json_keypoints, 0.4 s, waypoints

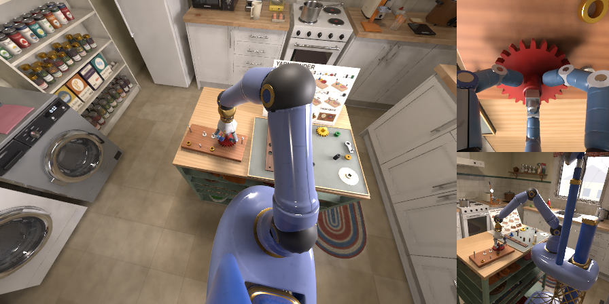R 461 250 54, 1 0 -100, 58 82 1, 28, tips 0 -22 132, 19 11 132, -18 11 132. Base. Camera 5 163 712, 49 9 -87, 18 -98 0
{"arm": {"points": [459.2, 249.6, 173.8, 446.8, 230.3, 53.6, 474.5, 269.3, 54.0], "thumb": [0.0, -22.0, 132.0], "index": [19.2, 11.1, 132.2], "middle": [-18.4, 11.4, 131.9]}, "base": [0.0, 0.0, 0.000]}

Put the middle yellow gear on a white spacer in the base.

{"arm": {"points": [459.5, 248.8, 189.0, 446.6, 228.8, 68.8, 475.3, 269.2, 69.2], "thumb": [0.0, -22.5, 132.1], "index": [20.1, 11.7, 132.3], "middle": [-19.2, 11.7, 131.9]}, "base": [0.0, 0.1, 0.000]}
